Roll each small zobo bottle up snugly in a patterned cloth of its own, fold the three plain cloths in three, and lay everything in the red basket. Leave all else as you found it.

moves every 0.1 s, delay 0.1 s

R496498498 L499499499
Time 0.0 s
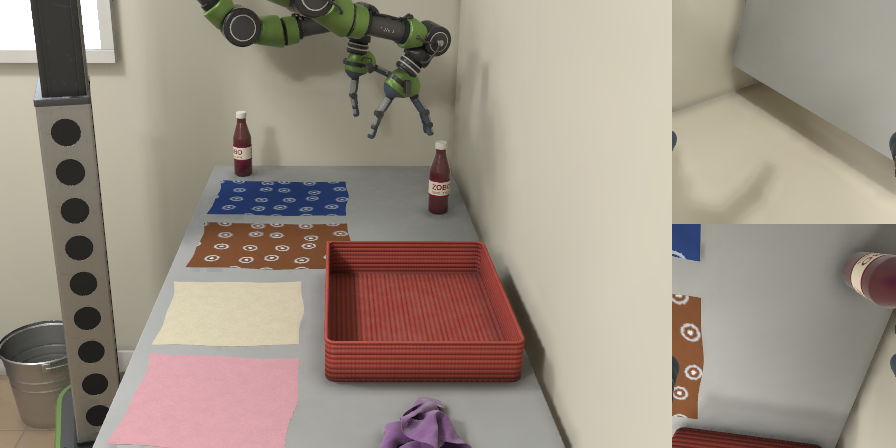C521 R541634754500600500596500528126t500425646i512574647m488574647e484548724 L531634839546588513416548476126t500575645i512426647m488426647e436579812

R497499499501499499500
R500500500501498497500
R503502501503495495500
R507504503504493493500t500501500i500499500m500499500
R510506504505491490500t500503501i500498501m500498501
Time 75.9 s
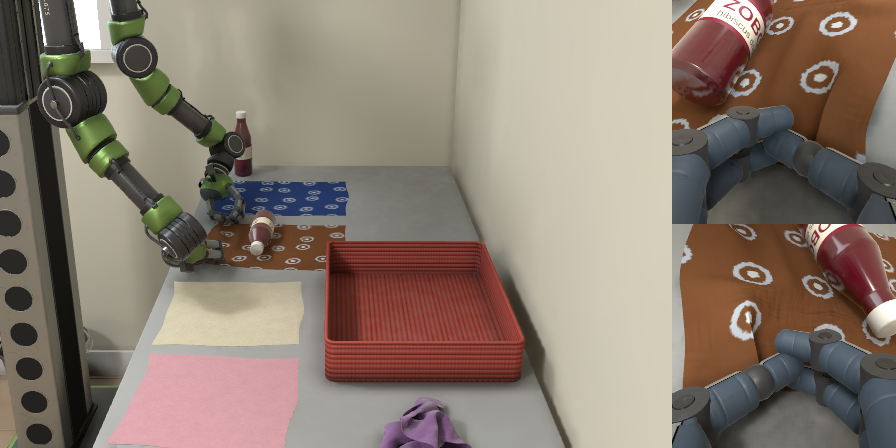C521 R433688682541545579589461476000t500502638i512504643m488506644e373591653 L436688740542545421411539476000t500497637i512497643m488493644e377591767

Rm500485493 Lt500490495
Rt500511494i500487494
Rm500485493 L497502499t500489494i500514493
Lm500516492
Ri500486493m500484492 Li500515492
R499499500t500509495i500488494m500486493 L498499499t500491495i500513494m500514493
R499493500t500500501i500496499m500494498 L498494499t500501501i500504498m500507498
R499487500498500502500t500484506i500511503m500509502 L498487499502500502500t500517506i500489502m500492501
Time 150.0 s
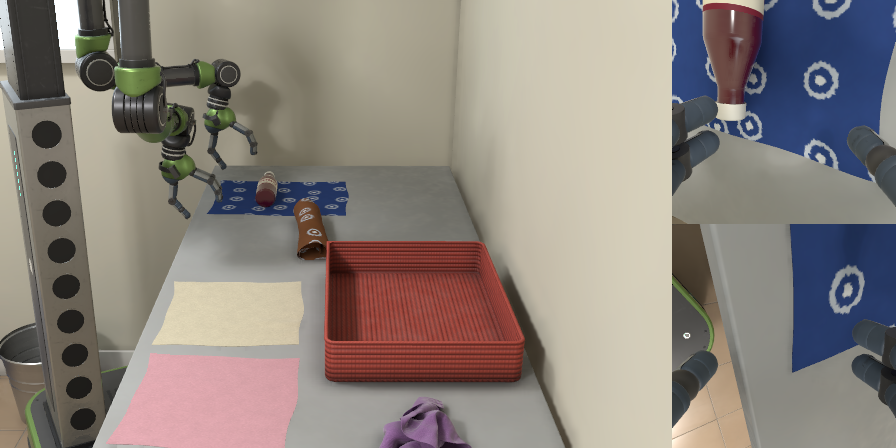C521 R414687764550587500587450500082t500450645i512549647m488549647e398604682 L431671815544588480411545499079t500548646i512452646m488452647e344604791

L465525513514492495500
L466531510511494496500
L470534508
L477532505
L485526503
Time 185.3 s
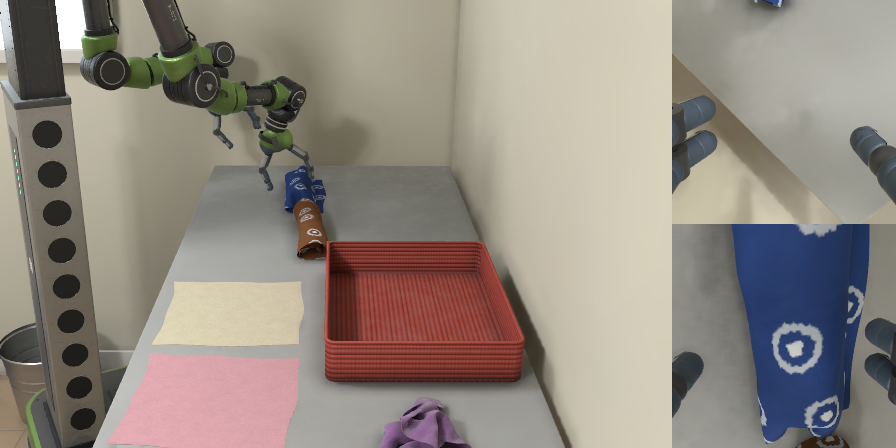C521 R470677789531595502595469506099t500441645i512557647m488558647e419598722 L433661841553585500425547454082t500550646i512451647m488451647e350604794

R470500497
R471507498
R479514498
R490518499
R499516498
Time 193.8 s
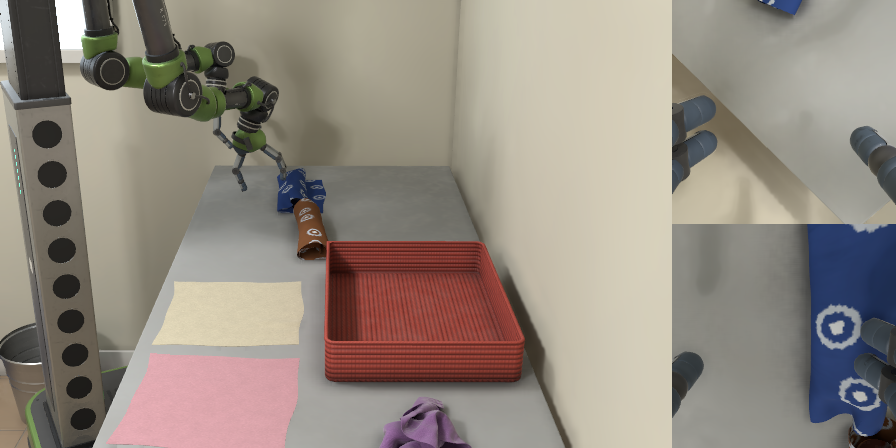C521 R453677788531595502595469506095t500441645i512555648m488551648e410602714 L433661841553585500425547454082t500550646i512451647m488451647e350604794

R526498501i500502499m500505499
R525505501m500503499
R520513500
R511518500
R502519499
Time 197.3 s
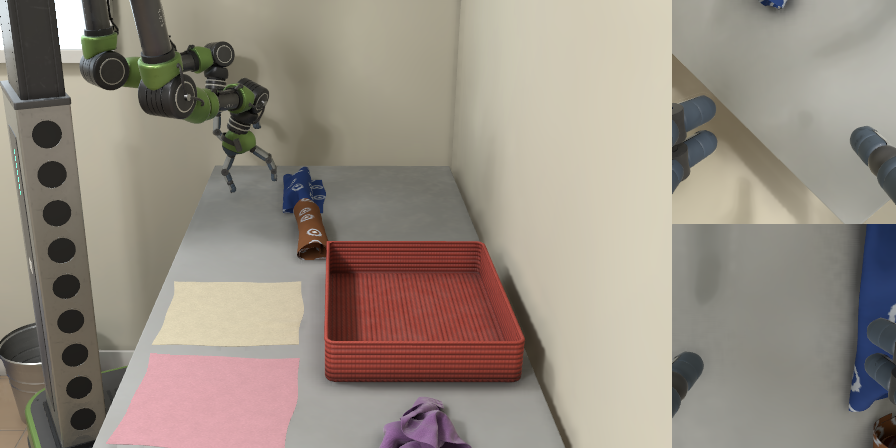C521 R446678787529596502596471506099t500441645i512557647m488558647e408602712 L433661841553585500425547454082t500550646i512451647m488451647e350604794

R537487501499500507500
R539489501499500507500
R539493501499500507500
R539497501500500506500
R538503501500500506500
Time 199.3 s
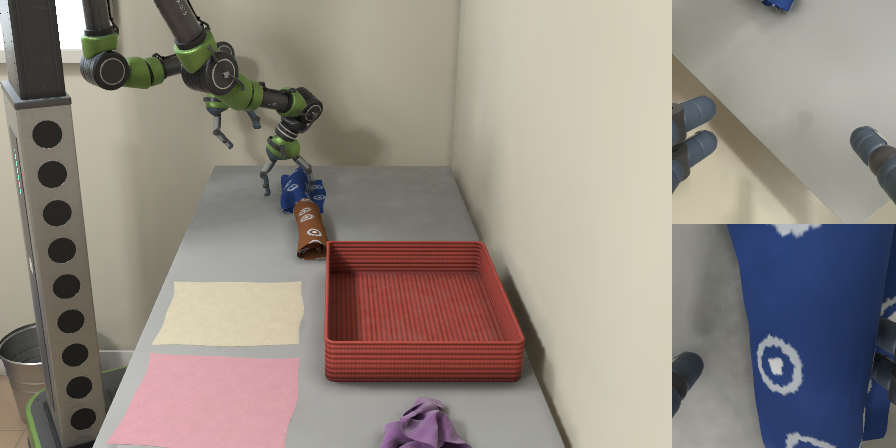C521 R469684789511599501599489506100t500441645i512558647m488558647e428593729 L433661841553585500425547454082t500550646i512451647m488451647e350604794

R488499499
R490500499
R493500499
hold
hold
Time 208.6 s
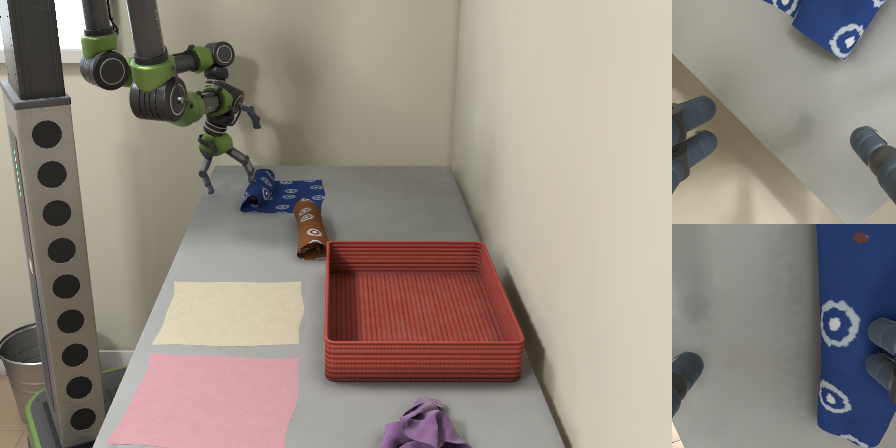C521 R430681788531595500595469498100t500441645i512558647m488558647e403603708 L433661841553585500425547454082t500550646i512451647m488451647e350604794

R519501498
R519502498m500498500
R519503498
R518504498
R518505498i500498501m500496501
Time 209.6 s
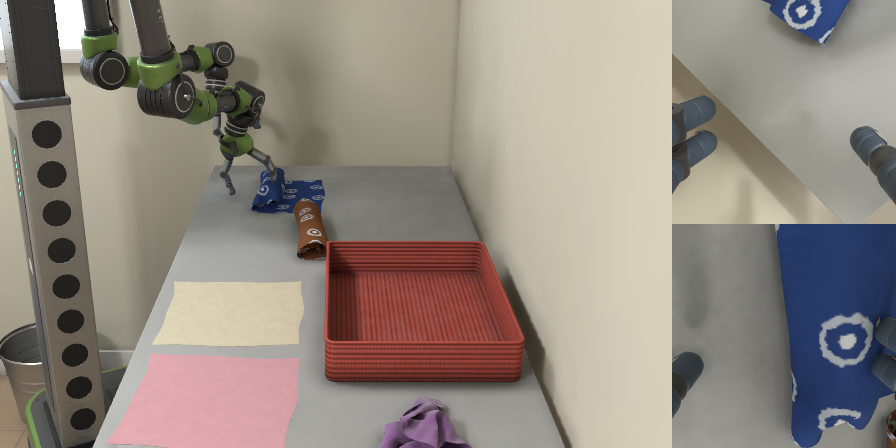C521 R445681788532595500595468498103t500441645i512562646m488561646e407603712 L433661841553585500425547454082t500550646i512451647m488451647e350604794

Ri500492502m500492502
hold
Ri500491502m500491502
hold
Ri500491502
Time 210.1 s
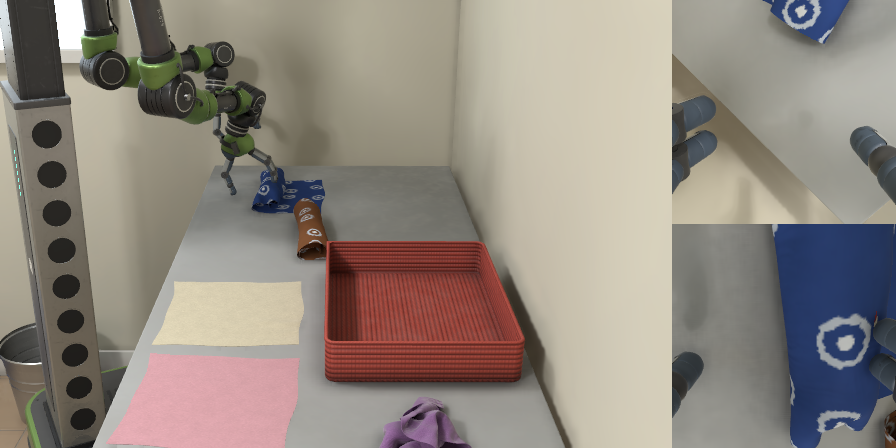C521 R445681788533595500595467498102t500441645i512560646m488560646e407602712 L433661841553585500425547454082t500550646i512451647m488451647e350604794

Ri500491501m500491502
Ri500491501
Ri500491501
Ri500492502
hold
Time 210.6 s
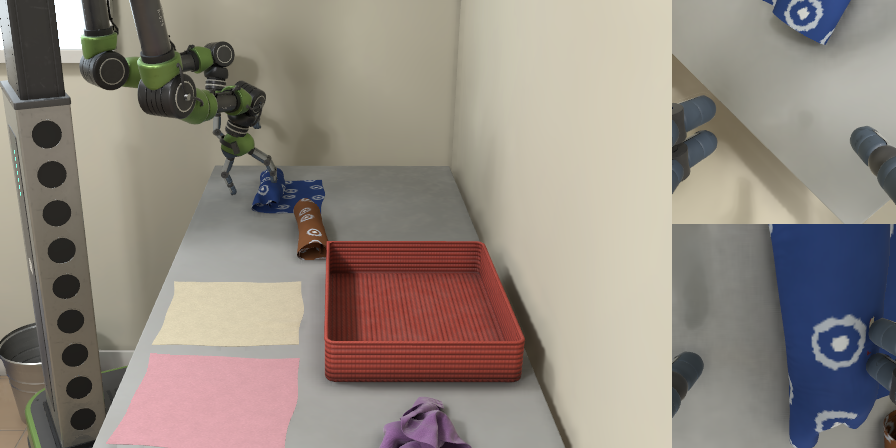C521 R445681788533594500594467498100t500441645i512558646m488558647e407602712 L433661841553585500425547454082t500550646i512451647m488451647e350604794

hold
hold
hold
R502497498
R505491498
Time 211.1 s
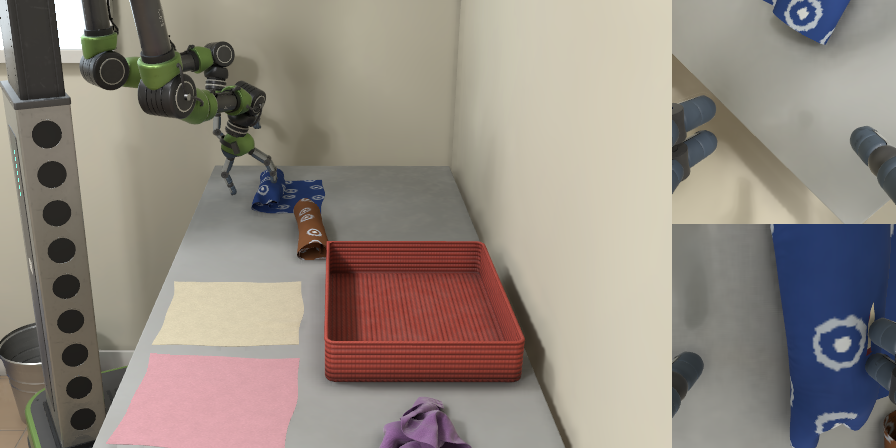C521 R445681788533595500594467498100t500441645i512558647m488558647e407602712 L433661841553585500425547454082t500550646i512451647m488451647e350604794

R500486498
R491484499m500497500
R480488499i500504499m500504499
R473494499i500506499m500506499
R472502499i500506499m500506499
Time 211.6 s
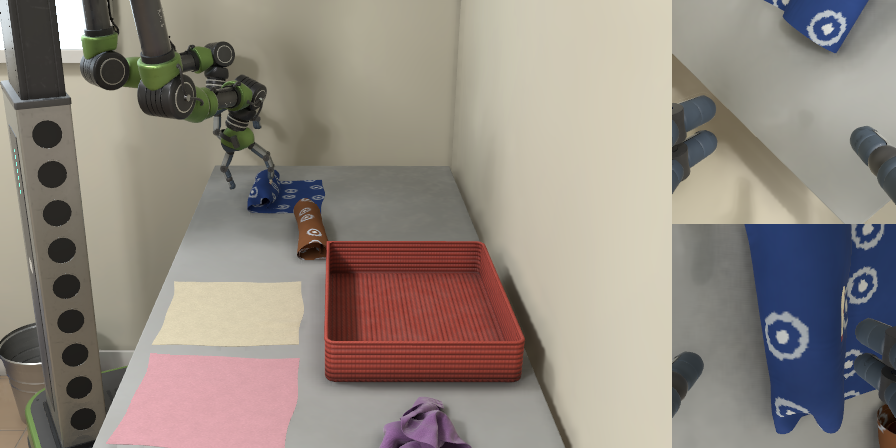C521 R444676788531595500595469498093t500441645i512552648m488552648e406603711 L433661841553585500425547454082t500550646i512451647m488451647e350604794

R475506500i500504499
R482506500
hold
hold
hold
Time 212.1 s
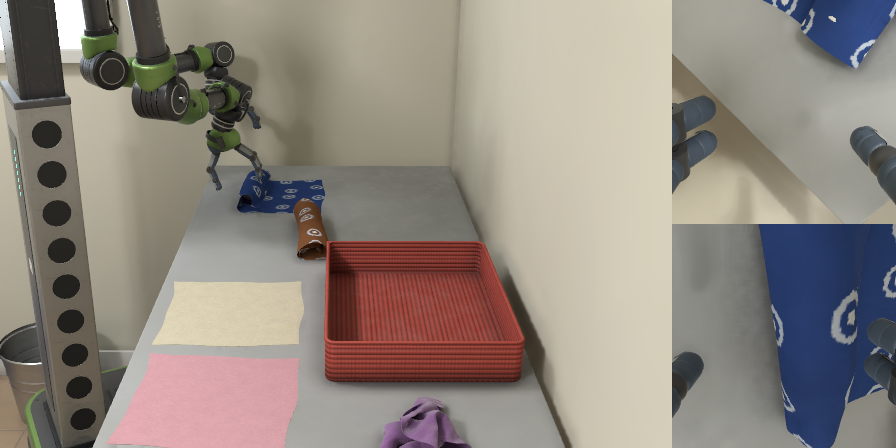C521 R435678788531595499595469499099t500441645i512558647m488557647e404603709 L433661841553585500425547454082t500550646i512451647m488451647e350604794

hold
hold
hold
hold
hold
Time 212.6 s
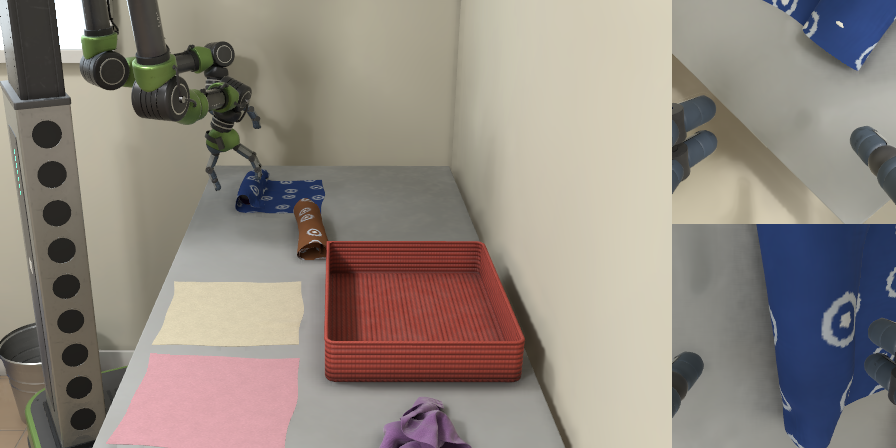C521 R435678788531595500595469498099t500441645i512558647m488557647e404603709 L433661841553585500425547454082t500550646i512451647m488451647e350604794

hold
hold
hold
hold
hold
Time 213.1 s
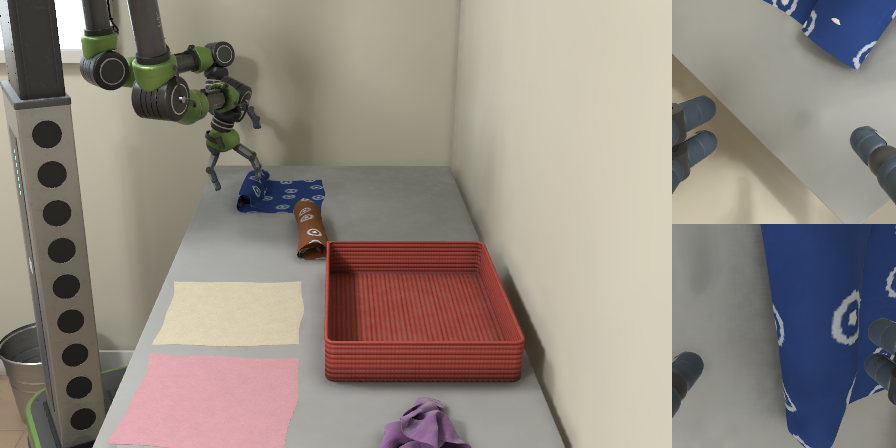C521 R435678788531595499595469498099t500441645i512558647m488557647e404603709 L433661841553585500425547454082t500550646i512451647m488451647e350604794

hold
R501499499t500503500i500497500m500498500
R501497499500500499500t500505501m500497501
R502496499500500498500t500515501i500489501m500489501
R501495499500499497500t500505500i500495500m500496500
R501494499500499496500t500503500i500495500m500498499
R500494499500499496500t500501499i500496499m500498499
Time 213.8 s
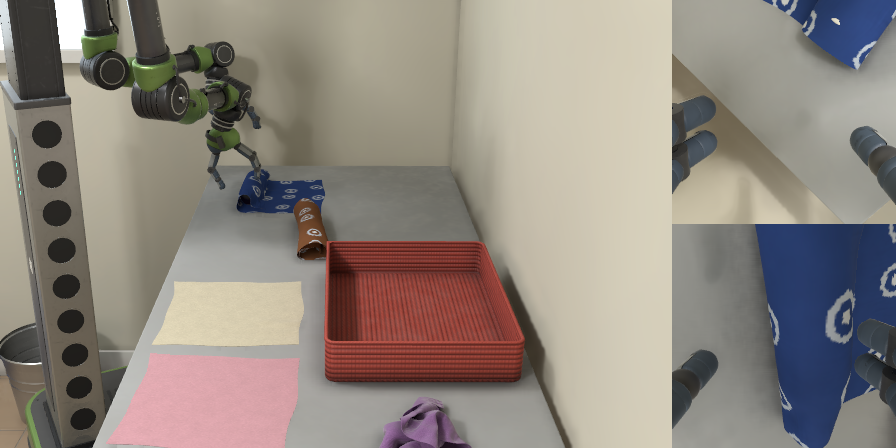C521 R435677788532595499595468499084t500450646i512552647m488551648e404603708 L433661841553585500425547454082t500550646i512451647m488451647e350604794

R500494498500499496500t500502500i500496500m500497500
R499494498500499496500t500504500i500495500m500495500
R498495499501499496500t500504500i500496500m500495500
R496496499501499496500t500505500i500495500m500496500
R492498499t500505500i500496500m500495500
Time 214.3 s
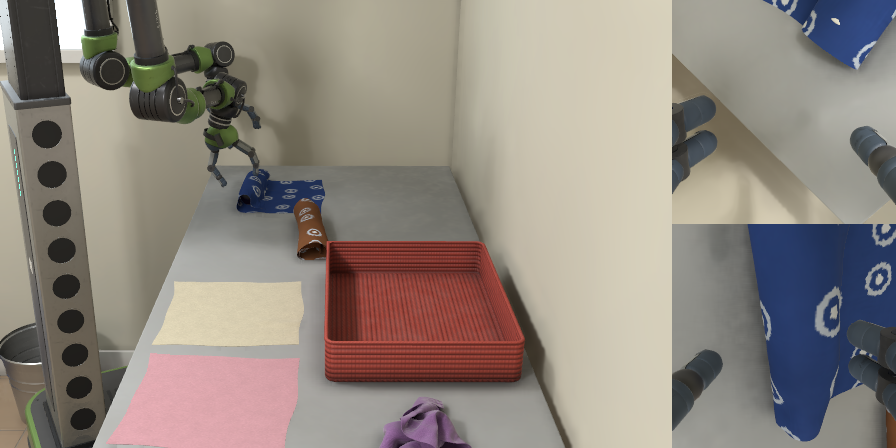C521 R436675788537593500593463500075t500454646i512545647m488547647e403604707 L433661841553585500425547454082t500550646i512451647m488451647e350604794

R489500498t500505500i500495500m500495500
R487502499t500505500i500495500m500495500
R488503499t500505500i500495500m500495500
R488503499t500505500i500495500m500495500
R489504499t500505500i500495500m500495500
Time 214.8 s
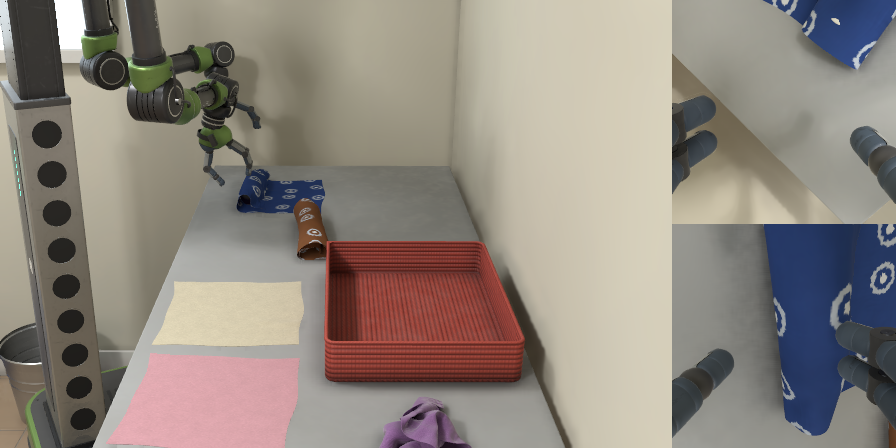C521 R432675787540592501592460500063t500460646i512539647m488541647e402604705 L433661841553585500425547454082t500550646i512451647m488451647e350604794

R490505499t500505500i500495500m500495500
R492507499t500505500i500495500m500495500
R496509499i500496500m500495500
R499510499t500504499m500497499
R502510500t500510498i500493499m500492499
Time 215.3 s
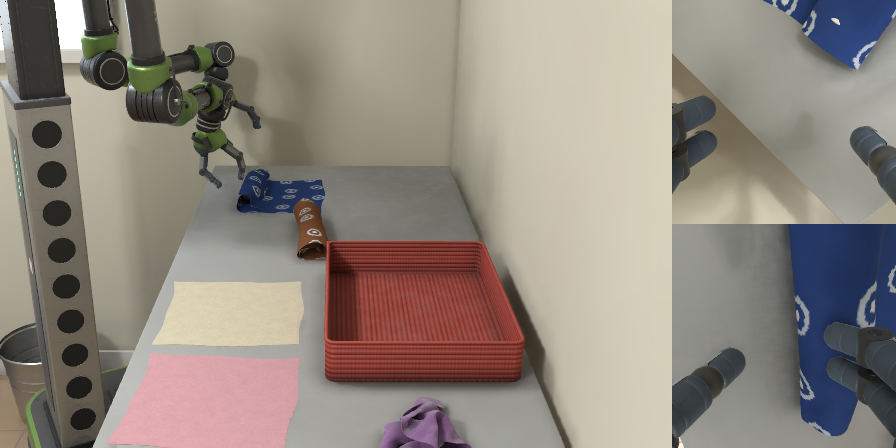C521 R429677787540592501592460500047t500468646i512532647m488533647e401604705 L433661841553585500425547454082t500550646i512451647m488451647e350604794

R503509500t500503500i500498500m500498500
R503507499t500498500i500500501
R502505499t500495501i500502500
R502502499
R503500499
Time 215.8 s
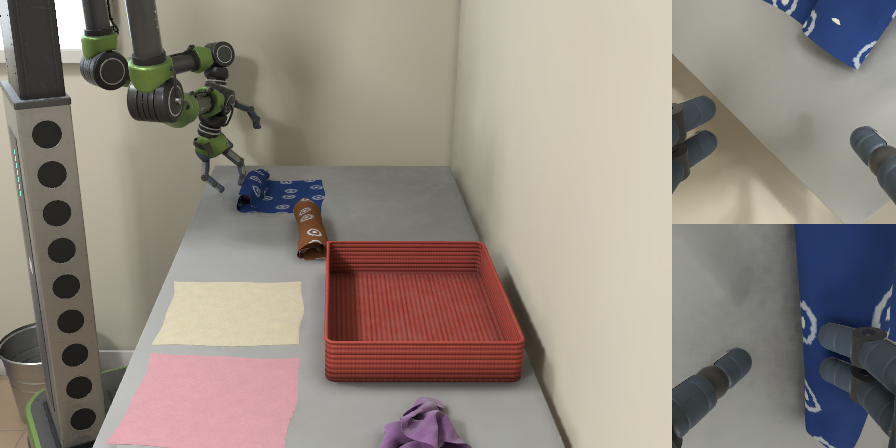C521 R430681788539592501592461500042t500471645i512529647m488529647e401604706 L433661841553585500425547454082t500550646i512451647m488451647e350604794

R506498499
R508497499
R510496499
R512496499
R514496499
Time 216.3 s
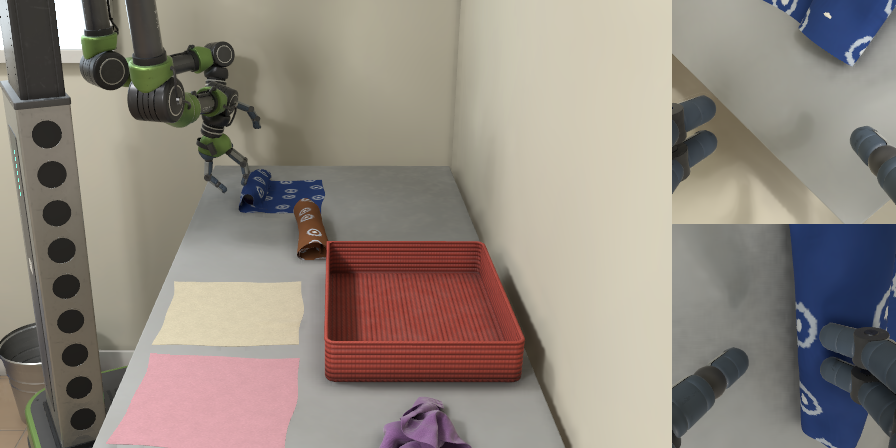C521 R432681788539592501592461500043t500469645i512530646m488530647e402604706 L433661841553585500425547454082t500550646i512451647m488451647e350604794

R517496499
R518496499
R518496499
R518498499
R519499499
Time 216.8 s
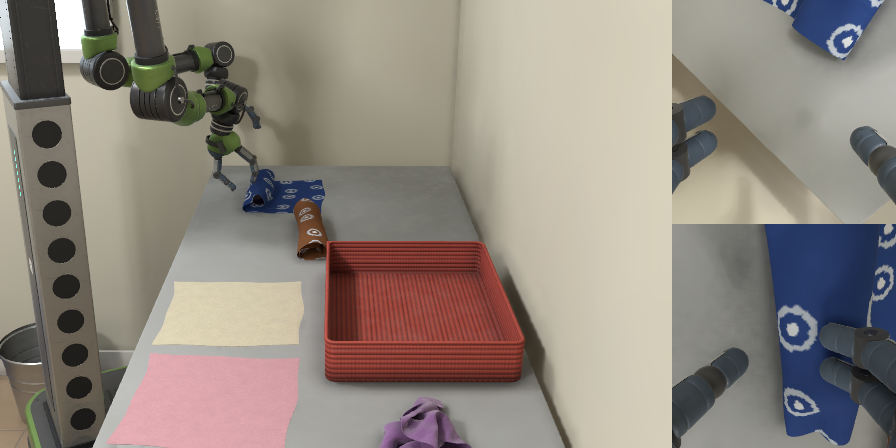C521 R439679788539592501592461500043t500469645i512530646m488530646e403603708 L433661841553585500425547454082t500550646i512451647m488451647e350604794

R519500499
R519501499
R519503499
R519504499i500500501
R518506499i500499501
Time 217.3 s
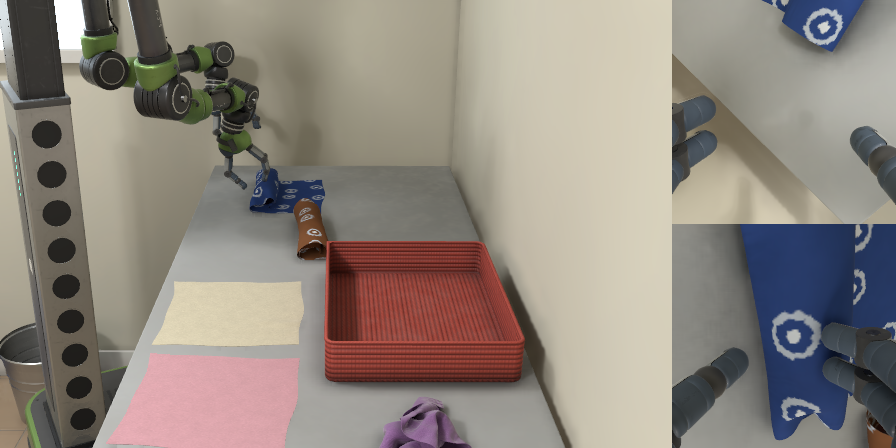C521 R446678788540592501592460500045t500469645i512531646m488532646e405603710 L433661841553585500425547454082t500550646i512451647m488451647e350604794

R518506498
R517505498i500496500m500496500
R517503498m500495500
R516499498499500503500i500495500m500494500
R516495498499500504500i500495500
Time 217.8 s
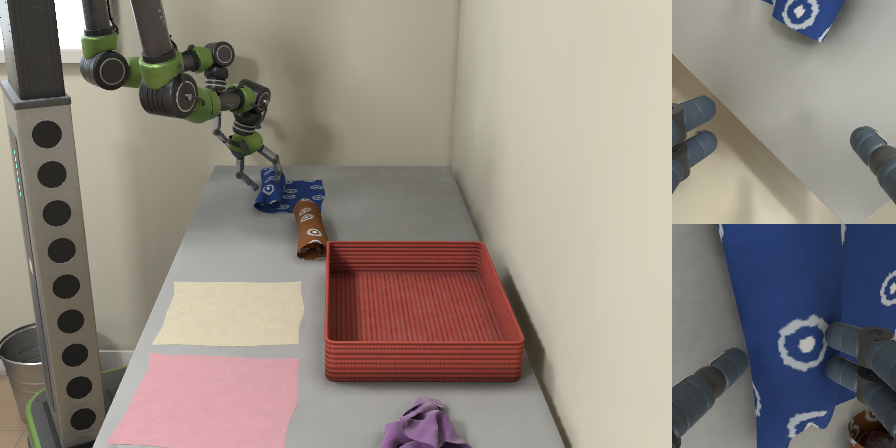C521 R454679788540592501592460500046t500469645i512532647m488533647e408602713 L433661841553585500425547454082t500550646i512451647m488451647e350604794

R516493499500500505500m500495500
R517491499500500505500i500499500m500499500
R517491500500500506500i500501500m500501500
R517492499500500506500m500502500
R517493499500500506500i500502500m500502500
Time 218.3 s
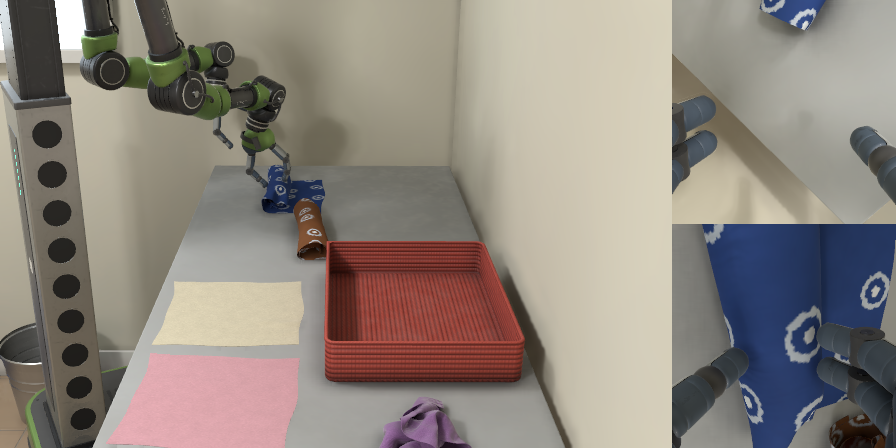C521 R460677788534594500594466501041t500469645i512528647m488528647e412601716 L433661841553585500425547454082t500550646i512451647m488451647e350604794

R518494499500500506500
R517495500500500506500
R517496500500500507500
R516497499500500507500
R516497499500500507500
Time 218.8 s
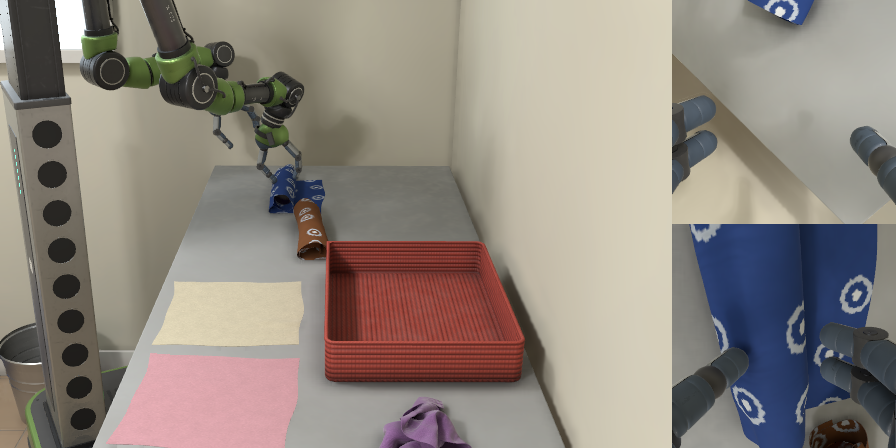C521 R467675788526597500597474501043t500469645i512530647m488530647e418599720 L433661841553585500425547454082t500550646i512451647m488451647e350604794

R516498499500500506500
R516499499500500506500
R515499499500500506500
R515500499500500506500
R514501499500500506500
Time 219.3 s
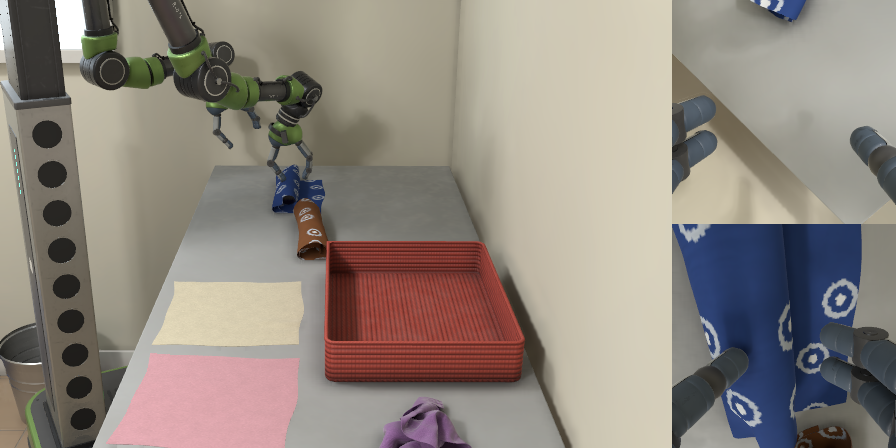C521 R473674788517599500599483501043t500469645i512530647m488530647e426595725 L433661841553585500425547454082t500550646i512451647m488451647e350604794

R513501499500500506500
R510502499500500505500t500499500
R509502499500500504500
R507502499
R505502499500500502500
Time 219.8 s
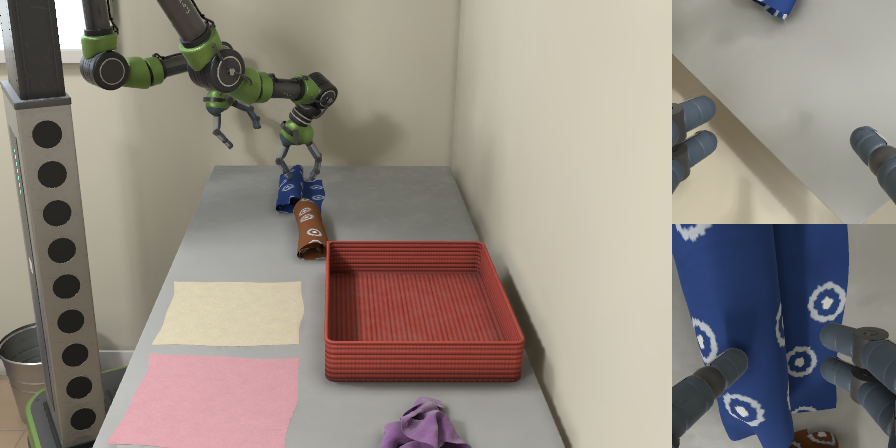C521 R478674788509600500600491501044t500469645i512530647m488530647e433591729 L433661841553585500425547454082t500550646i512451647m488451647e350604794

Rt500500501
hold
hold
hold
R499498499
R497494499500500498500
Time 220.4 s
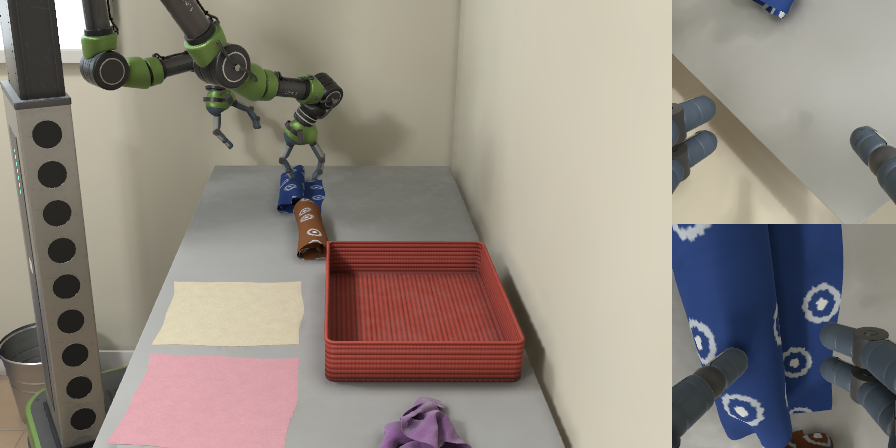C521 R480674788506600500600494501044t500469646i512530647m488530647e436589731 L433661841553585500425547454082t500550646i512451647m488451647e350604794

R492494499500500495500
R486495499500500492500
R481497498500500490500 L499499499
R478499498500500489500
R477500499501500489500
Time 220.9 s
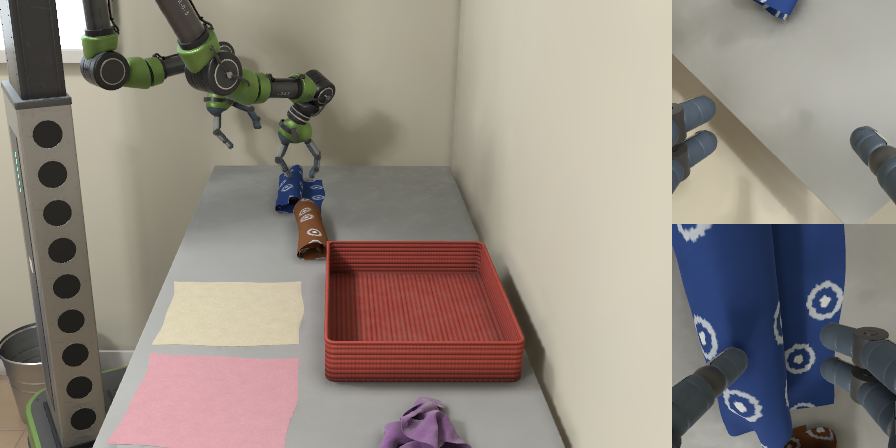C521 R477673788513599500599487501044t500469646i512530647m488530647e429593727 L433661841553585500425547454082t500550646i512451647m488451647e350604794

R477501499501500489500
R475502499500500489500
R473504499500500489500
R471506499500500489500
R470507499500500489500
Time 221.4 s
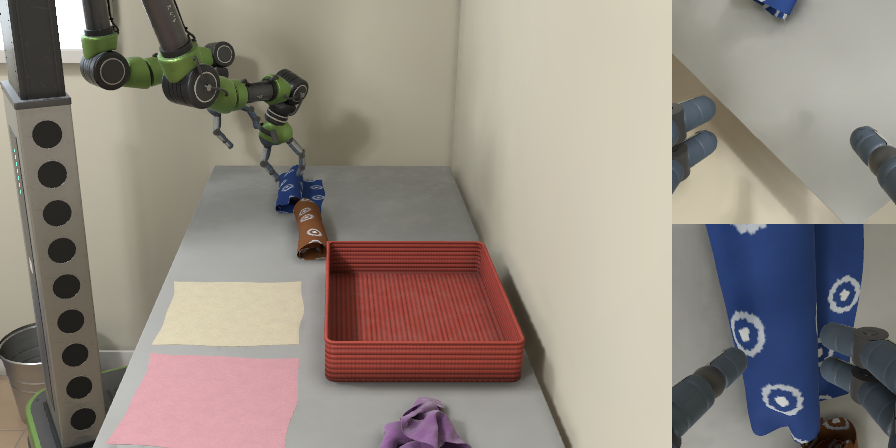C521 R468673788528596500596472501044t500469646i512530647m488530647e418599720 L433661841553585500425547454082t500550646i512451647m488451647e350604794

R473507499501500491500
R478506499501500493500
R486504499
R493503499500500497500
R497501499500500499500
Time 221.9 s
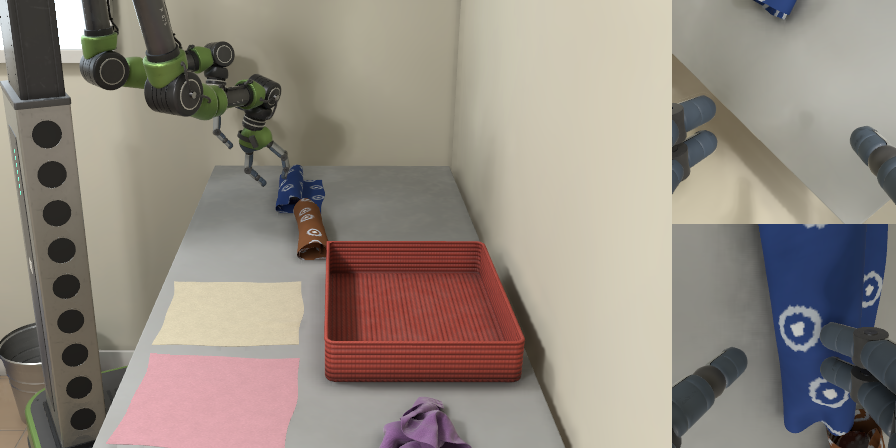C521 R458676788539592501592461501044t500469646i512530647m488530647e410602714 L433661841553585500425547454082t500550646i512451647m488451647e350604794

hold
hold
hold
R500502499
R500506499500500501500
R500509500500500502500
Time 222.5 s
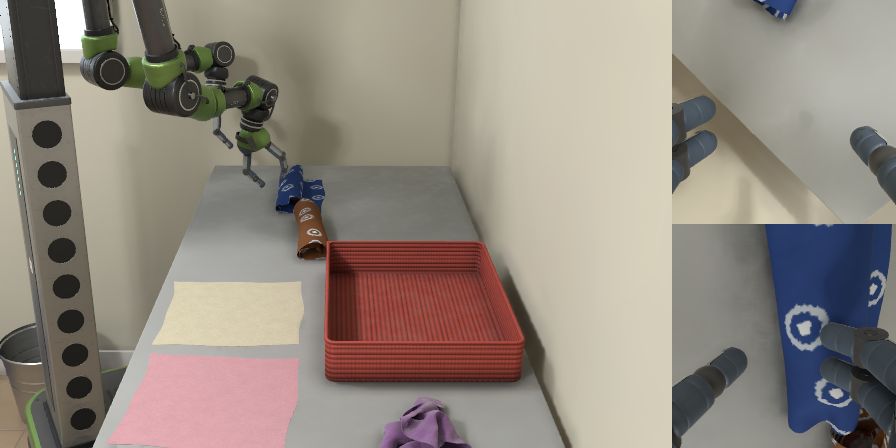C521 R458677788540592501592460501044t500469646i512530647m488530647e409602714 L433661841553585500425547454082t500550646i512451647m488451647e350604794

R500510500500500503500
R500510499500500503500
R501509499
R502506499
R503502499500500501500
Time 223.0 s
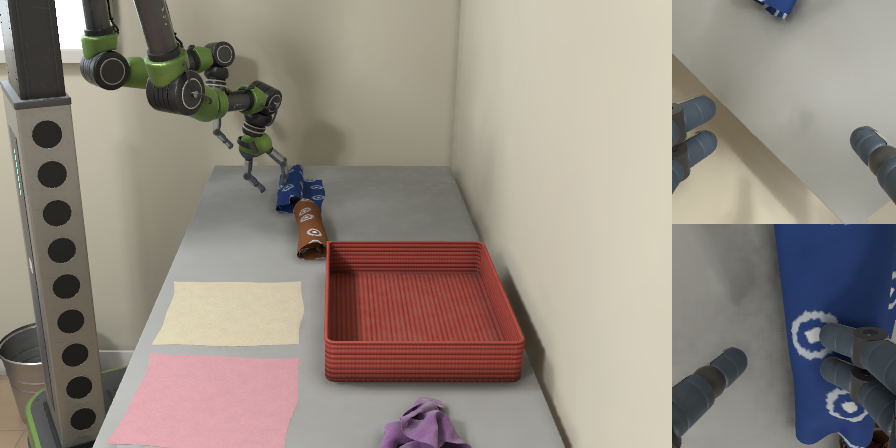C521 R458680788537593500593463501044t500469646i512530647m488530647e411601715 L433661841553585500425547454082t500550646i512451647m488451647e350604794

R506500499i500501500m500501500
R509498499
R512497499i500502500
R515496499
R517496499i500503501
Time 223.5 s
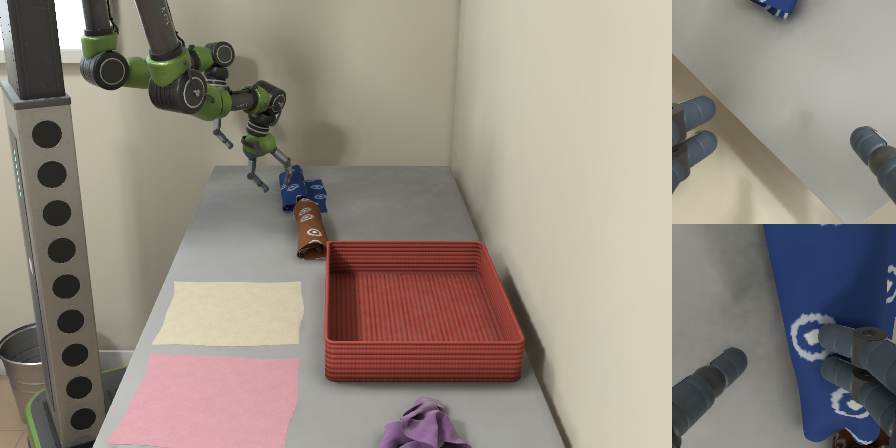C521 R461680788536593501593464501044t500469646i512529646m488530647e412601717 L433661841553585500425547454082t500550646i512451647m488451647e350604794

R518496499
R518497498
R519498498i500503501
R519499498i500503501
R519500498
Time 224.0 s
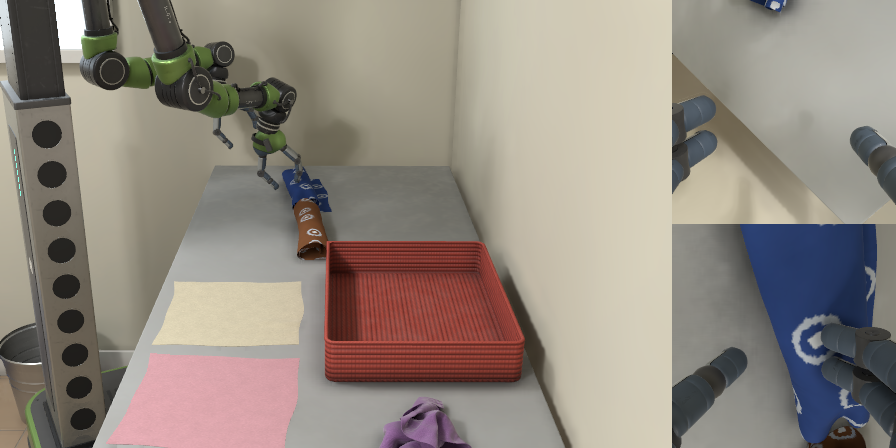C521 R468678788536593501593464501045t500469646i512531646m488531647e415600719 L433661841553585500425547454082t500550646i512451647m488451647e350604794

R519501497m500499500
R519502497i500501501
R519504497
R519505497i500499500
R518506498m500496500
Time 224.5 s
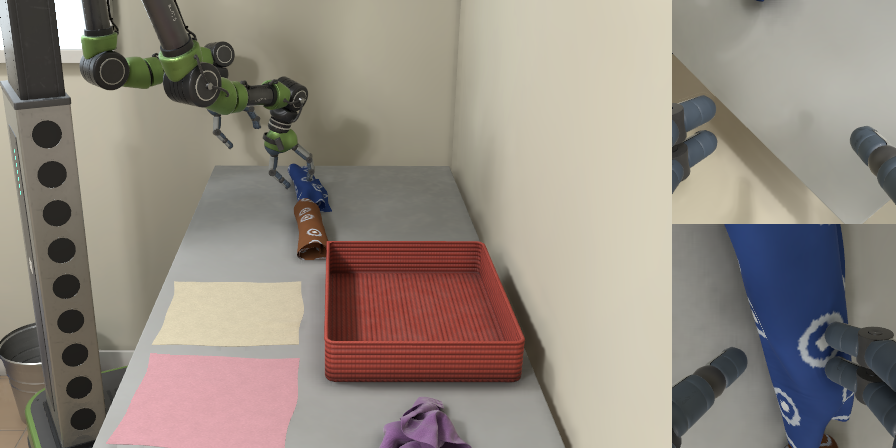C521 R476678788537593501593463501047t500469646i512533647m488533646e420598722 L433661841553585500425547454082t500550646i512451647m488451647e350604794

R518507497i500498500
R517507497i500497500m500494500
R517505497i500496500
R516500498m500494500
R516495498i500499499m500495500
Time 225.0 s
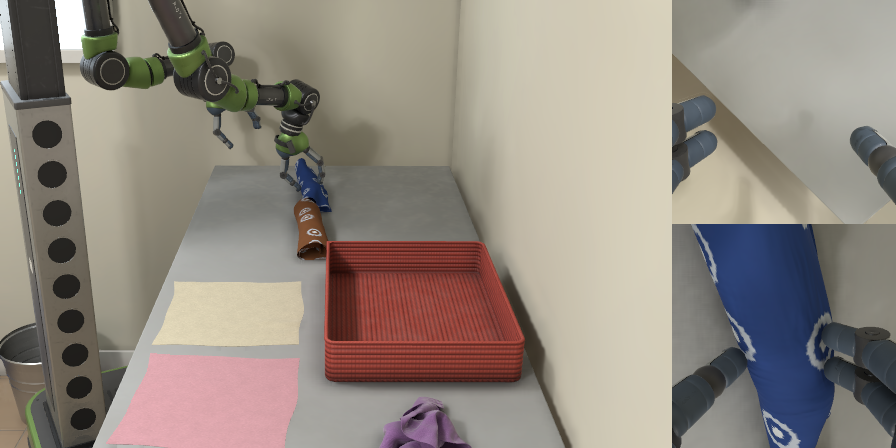C521 R483680788536593500593464501046t500469646i512531647m488532647e425595725 L433661841553585500425547454082t500550646i512451647m488451647e350604794

R516492498t500501499m500495500
R516490499
R517490499m500499500
R517490499m500503500
R517491499500500501500
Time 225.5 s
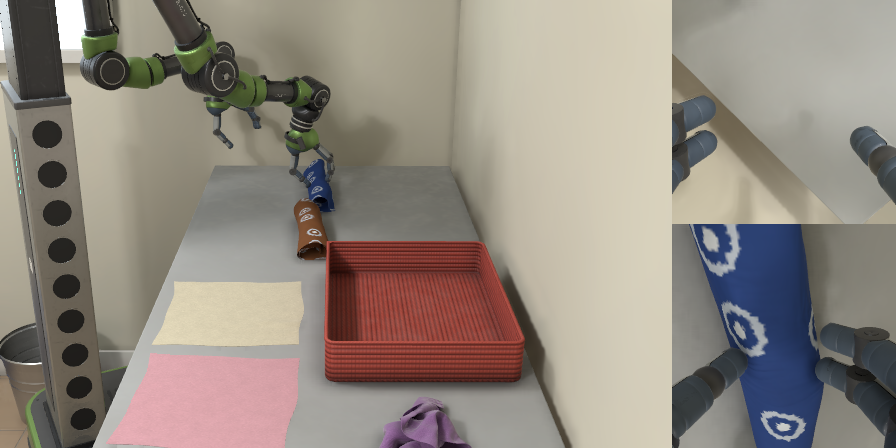C521 R490677788536593500593464501042t500469645i512530646m488527647e429593727 L433661841553585500425547454082t500550646i512451647m488451647e350604794

R517492499m500503500
R517493499
R517493499
R517494499
R517495499
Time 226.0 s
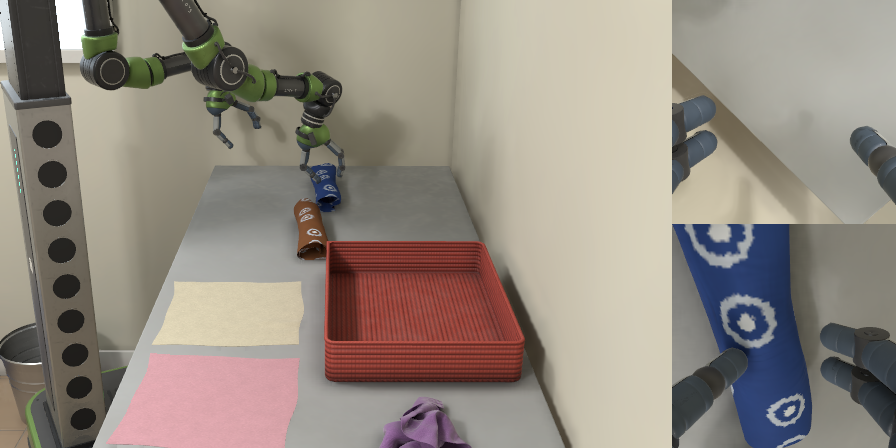C521 R496674788535594500594465501044t500469645i512530646m488530647e434590730 L433661841553585500425547454082t500550646i512451647m488451647e350604794

R515496499
R513497499500500501500
R510498500
R507499500
R504499499
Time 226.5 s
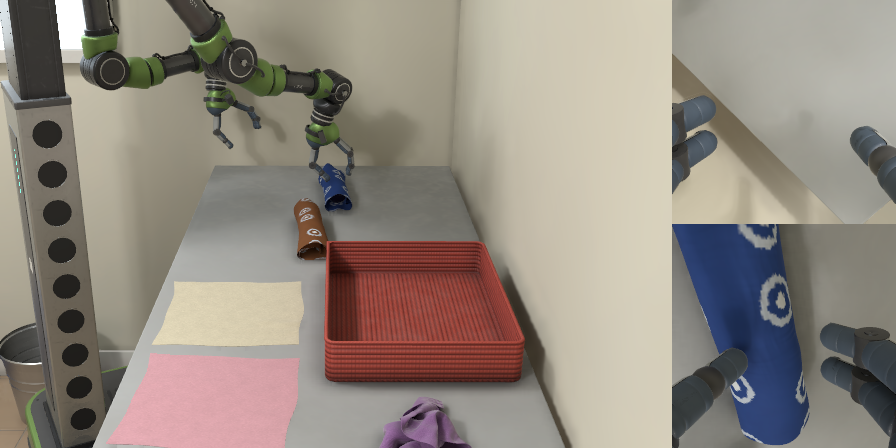C521 R503673788534594500594466501044t500469645i512530646m488530647e439586732 L433661841553585500425547454082t500550646i512451647m488451647e350604794

hold
hold
hold
hold
hold
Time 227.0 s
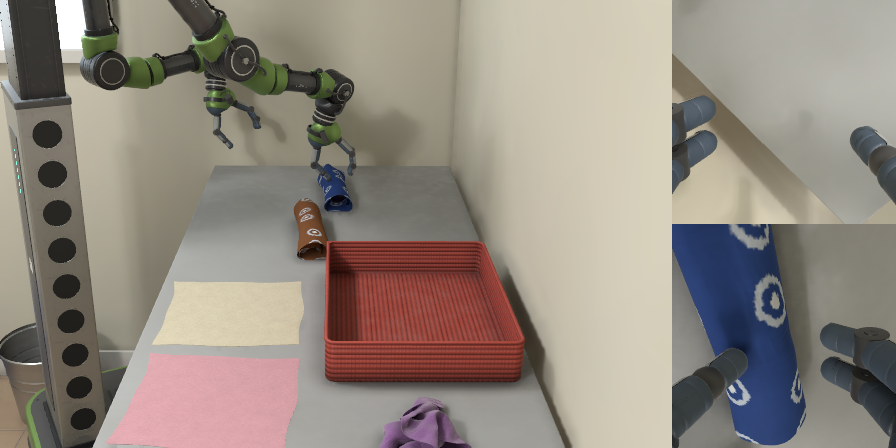C521 R503673788534594500594466501044t500469645i512530646m488530647e440585733 L433661841553585500425547454082t500550646i512451647m488451647e350604794

hold
hold
hold
hold
R499493499 L499499495501500500500t500501500i500498500m500499500
R497486499t500495500i500505500m500505500 L498499491501500501500t500504500i500496500m500496500
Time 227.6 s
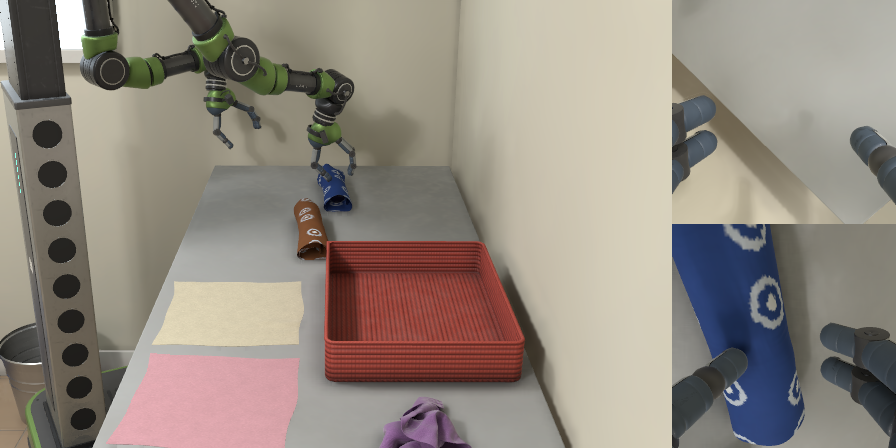C521 R503673788534594500594466501044t500469645i512530646m488530647e440585733 L433661841553585500425547454082t500550646i512451647m488451647e350604794

R491476497500499499500t500494500i500506500m500506500 L498499484503499501500
R483469494500497499500t500496500i500504500m500504500 L497499478504499502500t500504500i500496500m500496500
R474469489501494497500t500491500i500509500m500509500 L497499474504499502500t500504500i500496500m500496500
R466473485501491497500t500496500i500504500m500504500 L497499472504499502500t500504500i500495500m500495500
R461481481501489496500t500489500i500511500m500511500 L496499472504499501500t500505500i500495500m500495500
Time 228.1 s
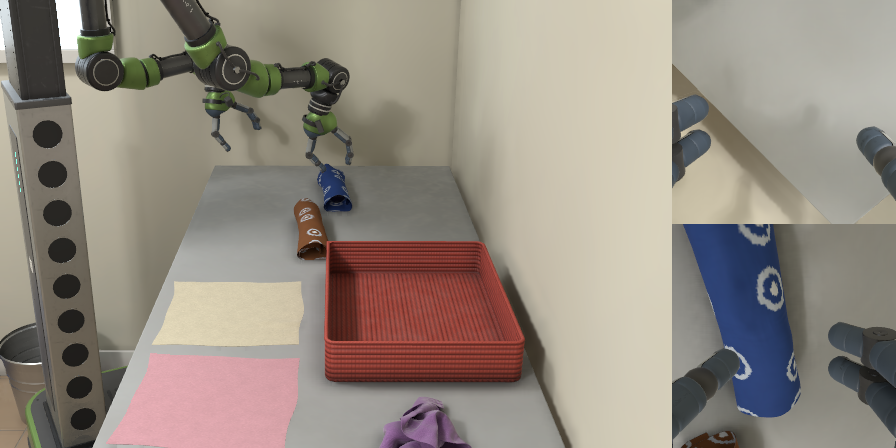C521 R500664787535594502594465503056t500463645i512536646m488536647e434591728 L433661835551586504424547455091t500555646i512446647m488447647e346604792

R458487479501488496500t500497500i500504500m500504500 L497499472505499501500t500505500i500496500m500495500
R458493476501488496500t500490500i500511500m500511500 L497499472505499501500t500505500i500495500m500495500
R458497475501488496500t500497500i500504500m500504500 L497499472505499502500t500505500i500495500m500495500
R459499473501489496500t500489500i500511500m500511500 L496499472504499502500t500505500i500495500m500495500
R459500472501489496500t500497500i500503500m500503500 L497499472504499502500t500505500i500495500m500495500
